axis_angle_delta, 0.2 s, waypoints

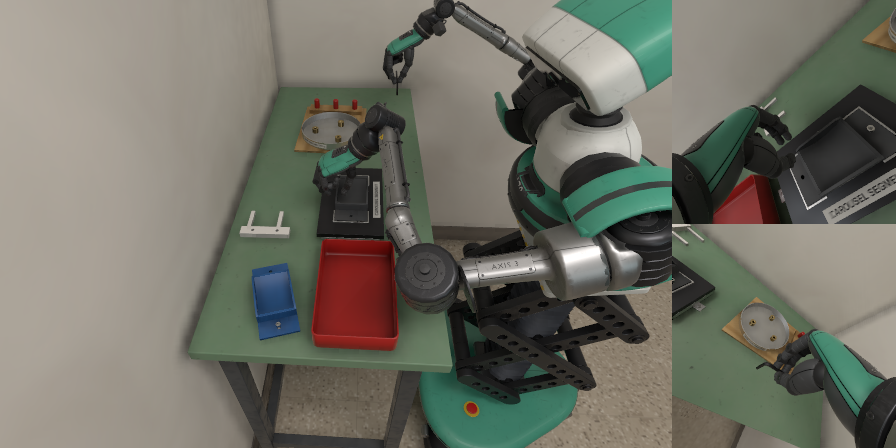R 354 -515 175, 1 0 -100, 100 0 1, 0, tips 15 39 124, 24 53 125, 6 53 125, -10 43 56, -22 41 51. L 507 -93 94, -1 1 -100, -99 11 1, 21, tips 15 -29 124, 23 -65 125, 6 -65 125, -10 -40 66, -21 -39 60. Base. Camera 448 622 695, 6 -70 -71, -100 -7 -2

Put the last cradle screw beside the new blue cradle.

right position: 0.0 0.0 0.0; rotation: -0.28 -0.15 0.95 0.2; thumb: 0.1 1.6 -0.6; index: -0.2 -0.7 -0.3; middle: -0.1 -0.8 -0.4; ring: 0.0 0.0 0.0; little: 0.1 0.0 0.1
left position: -1.5 -5.2 0.0; rotation: -0.13 -0.09 -0.99 3.7; gripper: 2.1; thumb: 0.0 0.0 0.0; index: 0.0 0.1 0.0; middle: 0.0 0.0 0.0; ring: 0.0 0.0 0.0; little: 0.1 0.0 0.0
base: 0.0 0.0 0.0
